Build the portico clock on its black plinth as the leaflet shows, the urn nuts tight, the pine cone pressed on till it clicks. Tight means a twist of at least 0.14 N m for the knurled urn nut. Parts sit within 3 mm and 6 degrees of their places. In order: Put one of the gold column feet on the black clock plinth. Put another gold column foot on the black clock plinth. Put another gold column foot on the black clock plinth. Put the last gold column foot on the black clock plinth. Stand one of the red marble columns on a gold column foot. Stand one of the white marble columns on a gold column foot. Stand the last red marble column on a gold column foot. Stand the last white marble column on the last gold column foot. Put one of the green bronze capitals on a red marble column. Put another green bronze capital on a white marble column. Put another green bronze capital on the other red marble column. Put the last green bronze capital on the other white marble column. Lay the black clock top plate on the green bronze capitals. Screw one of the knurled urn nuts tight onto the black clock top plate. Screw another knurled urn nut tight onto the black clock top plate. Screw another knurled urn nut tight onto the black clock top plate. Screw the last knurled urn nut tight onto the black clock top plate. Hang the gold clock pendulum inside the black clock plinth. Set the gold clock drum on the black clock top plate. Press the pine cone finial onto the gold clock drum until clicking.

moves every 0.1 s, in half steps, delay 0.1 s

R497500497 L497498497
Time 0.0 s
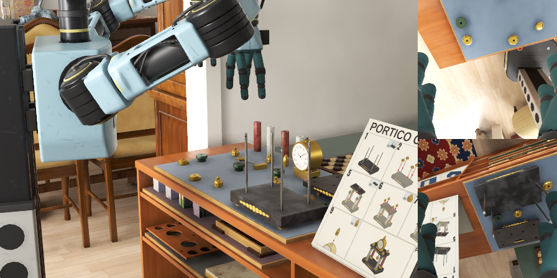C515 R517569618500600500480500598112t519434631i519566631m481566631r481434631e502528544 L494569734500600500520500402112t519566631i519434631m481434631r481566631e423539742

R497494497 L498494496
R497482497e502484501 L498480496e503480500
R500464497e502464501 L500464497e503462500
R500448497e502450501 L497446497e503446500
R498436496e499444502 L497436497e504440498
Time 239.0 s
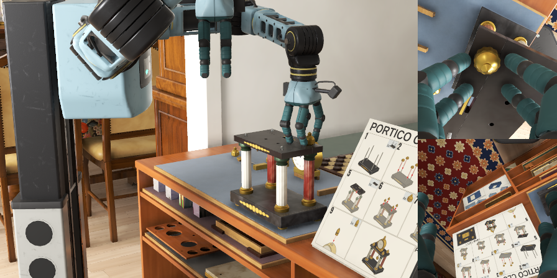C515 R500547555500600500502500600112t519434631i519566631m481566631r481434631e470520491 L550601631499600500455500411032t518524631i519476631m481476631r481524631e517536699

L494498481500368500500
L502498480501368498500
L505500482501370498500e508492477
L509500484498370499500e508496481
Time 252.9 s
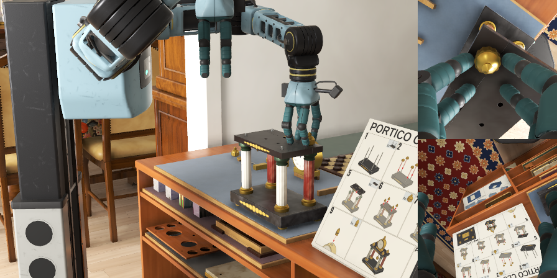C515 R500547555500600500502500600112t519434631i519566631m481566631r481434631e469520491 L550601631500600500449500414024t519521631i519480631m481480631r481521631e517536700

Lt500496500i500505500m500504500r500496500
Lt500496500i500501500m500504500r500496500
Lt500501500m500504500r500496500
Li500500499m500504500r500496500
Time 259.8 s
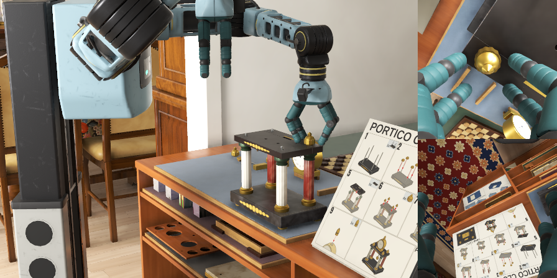C515 R500547555500600500502500600112t519434631i519566631m481566631r481434631e469520491 L556601633500600501410500543038t518527631i519473631m481475631r481525631e518537699

L497438505500496500500e498470504
Re506504501 L498412517500488500500e493456512
L499402536500480500500
L500410564500474500500
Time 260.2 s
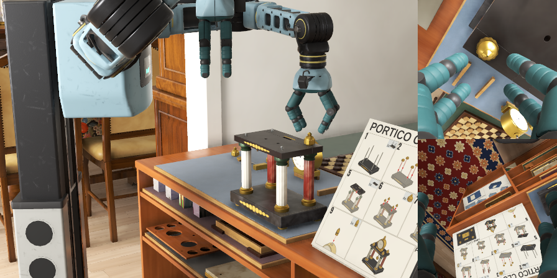C515 R501547555500600500502500600112t519434631i519566631m481566631r481434631e470520491 L556590635500600500408500539037t518526631i519473631m481474631r481527631e516531701

L499426590500470500500
L496454614499466502500
L493474626501464503500
L489494630501462503500
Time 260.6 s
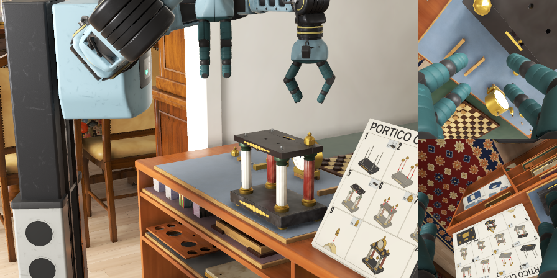C515 R501547555500600500502500600112t519434631i519566631m481566631r481434631e470520491 L556578651500600499402501521037t518526631i519473631m481474631r481527631e508528714

L484508630502460501500
L481518628502458501500
L477526626502456501500
L473534622502454501500
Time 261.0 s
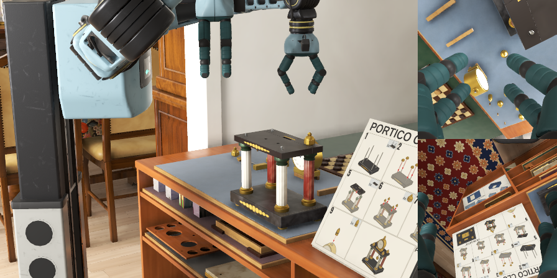C515 R500546555500600500502500600112t519434631i519566631m481566631r481434631e470520491 L554579673500600499400500497037t518526631i519473631m481474631r481527631e496531727

L471538621502454501500
L469542617502454501500
L466544613502454501500
L464546608502454501500
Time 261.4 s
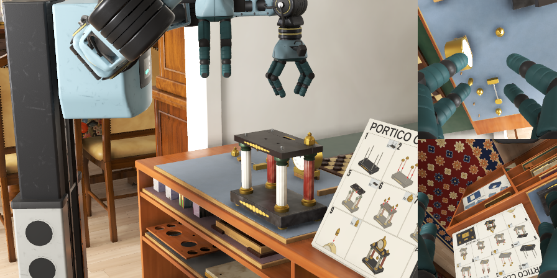C515 R500546555500600500502500600112t519434631i519566631m481566631r481434631e470520491 L549586695500600499405500469037t518526631i519473631m481474631r481527631e482535736

L463548607502452501500
L462550604502452501500
L460552603503454499500
L458554600501454498500
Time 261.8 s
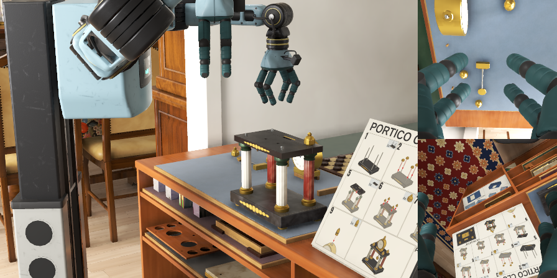C515 R500546555500600500502500600112t519434631i519566631m481566631r481434631e470520491 L543595714499600500418499443037t518526631i519473631m481474631r481527631e470538740

L456558599501454498500
L454560598500454500500
L452560597502456501500
L450562596502458501500
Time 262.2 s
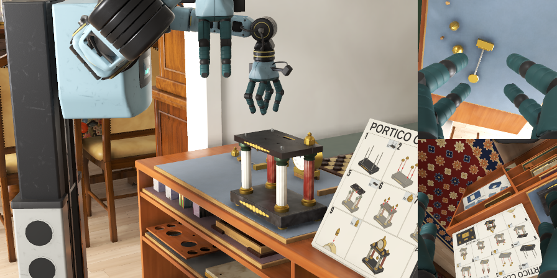C515 R500546555500600500502500600112t519434631i519566631m481566631r481434631e470520491 L535606732500600499437499422037t518526631i519473631m481474631r481527631e460538741

L450562593503458499500
Re502500501 L449564591501460498500e468508501
L447566590501462498500
L445568586500464500500
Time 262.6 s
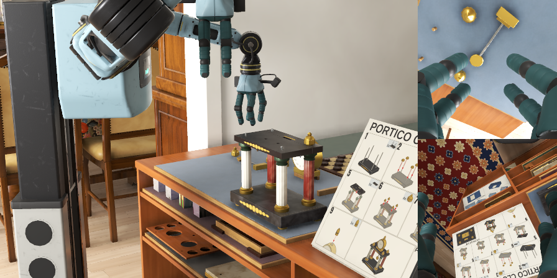C515 R500546555500600500502500600112t519434631i519566631m481566631r481434631e470520491 L527618749500600499459499409037t518526631i519473631m481474631r481527631e454539742

L445566581502468501500
L450562571503472499500
L456556560503478499500
L465550545503484499500
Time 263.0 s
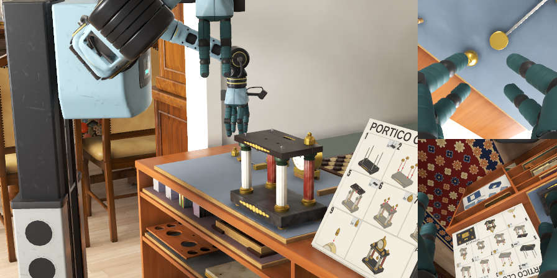C515 R500546555500600500502500600112t519434631i519566631m481566631r481434631e470520491 L518630763499600499478499403037t518526631i519473631m481474631r481527631e453540742

L474542531503488499500
L484526517
hold
hold
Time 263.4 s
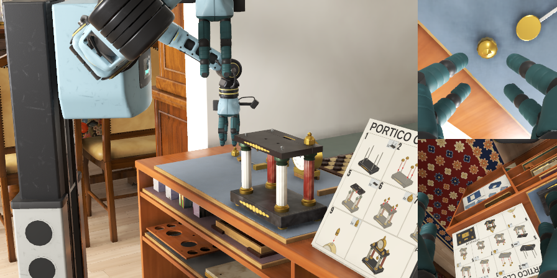C515 R501546555500600500502500600112t519434631i519566631m481566631r481434631e470520491 L514637768500600500484500401037t518526631i519473631m481474631r481527631e455540742

L498498499500500500500
hold
hold
L498512499500510500500
L500526500500520500500
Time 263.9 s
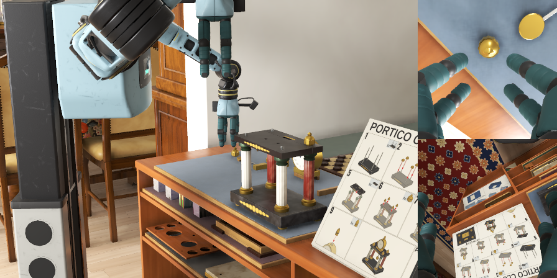C515 R500546555500600500502500600112t519434631i519566631m481566631r481434631e470520491 L513637768500600500484500401037t518526631i519473631m481474631r481527631e455541742

L500536500500520500500
L500534500
L498530499
L498522499501502498500
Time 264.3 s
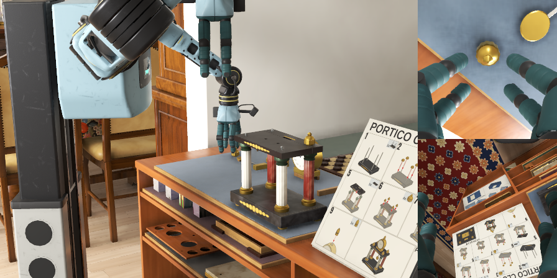C515 R501546555500600500502500600112t519434631i519566631m481566631r481434631e470520491 L514643769499600500475499403037t518526631i519473631m481474631r481527631e460542741

L496512498
hold
hold
hold
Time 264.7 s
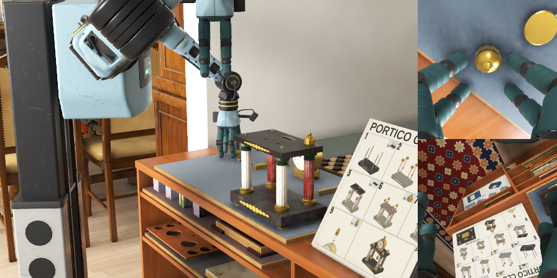C515 R500546555500600500502500600112t519434631i519566631m481566631r481434631e470520491 L514646769500600500474500403037t518526631i519473631m481474631r481527631e461542741

hold
hold
L500498496
hold
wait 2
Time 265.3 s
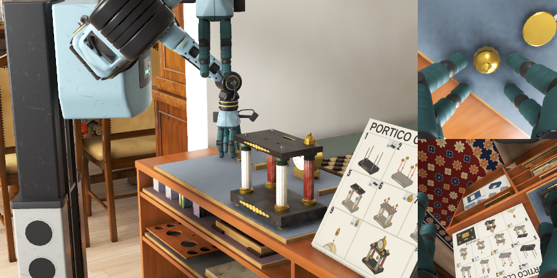C515 R500546555500600500502500600112t519434631i519566631m481566631r481434631e470520491 L514646768500600500474500403037t518526631i519473631m481474631r481527631e461542741

Lt500495500i500506500m500507499r500494500
Lt500489500i500512500m500511499r500489500
Lt500497500i500504499m500505499r500495499
Lt500487496i500520493m500521493r500479493
Lt500501500i500499500m500504500r500496500
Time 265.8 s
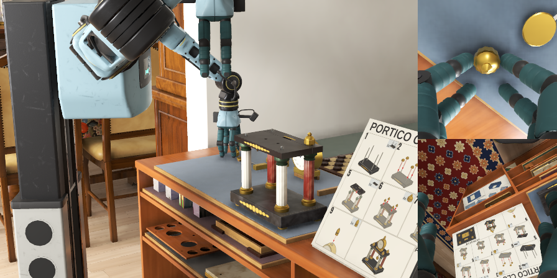C515 R500546555500600500502500600112t519434631i519566631m481566631r481434631e470520491 L514646768500600500474500403024t518520631i519480631m481481630r481519631e461542741

Lt500488496i500518494m500517494r500483494
Lt500477489i500534481m500525484r500474484
Lt500469482i500544469m500535473r500465472
Lt500473485i500540473m500527480r500473479
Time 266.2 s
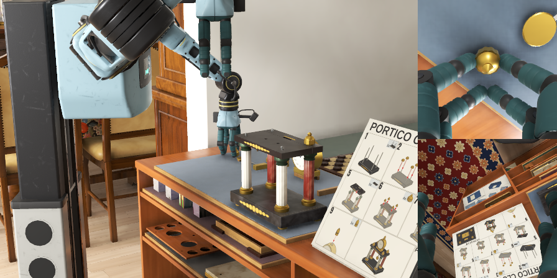C515 R501546555500600500502500600112t519434631i519566631m481566631r481434631e470520491 L514646768500600500474500403017t518517629i519483630m481495626r481505626e461542741

Lt500474487i500540474m500526482r500474482
L496492498t500475488i500539475m500525483r500475483
L496474498m500524483
L498454492500498500500t500476489i500538477m500524484r500476484
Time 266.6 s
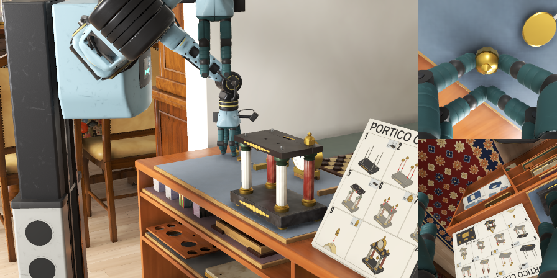C515 R501546555500600500502500600112t519434631i519566631m481566631r481434631e470520491 L514645768500600500474500403017t518516629i519483630m481495626r481505626e460542741

L501442469500490500500i500537477m500523484
L505438439500480500500t500477489i500536478m500522485r500477485
L511436413500468500500t500478490i500536479m500521486r500478486e454492498
L511434395500460500500i500535480m500520487r500479487e458496498
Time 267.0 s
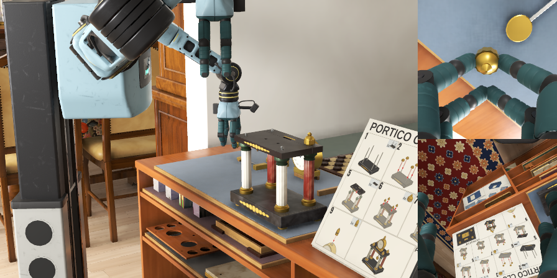C515 R500546555500600499502501600112t519434631i519566631m481566631r481434631e470520491 L514635762500600500481500402017t518516629i519483630m481495626r481505626e451540742

L514436385500456500500t500479491i500534481m500520488r500480487e467500498
L513438380497452501500m500519488
L514440378497448501500r500481488
L515440379497446501500t500480491i500533481
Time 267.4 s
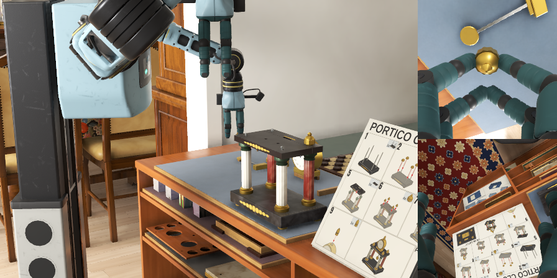C515 R500546555500600500502500600112t519434631i519566631m481566631r481434631e470520491 L517624742500600501508501400017t518516629i519483630m481495626r481505626e446539741

L516444377497444501500i500532482m500518489
L516446377497442501500
L517448375499440502500
L517450375499438502500t500481492r500482489
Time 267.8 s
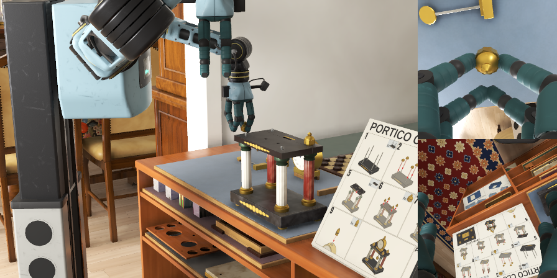C515 R500546555500600500502500600112t519434631i519566631m481566631r481434631e470520491 L520614721500600500542500409017t518516629i519483630m481495626r481505626e451539742

L520452374497438501500
L520454374498436499500
L522456375498436499500
L522456375497436501500i500532483m500517490
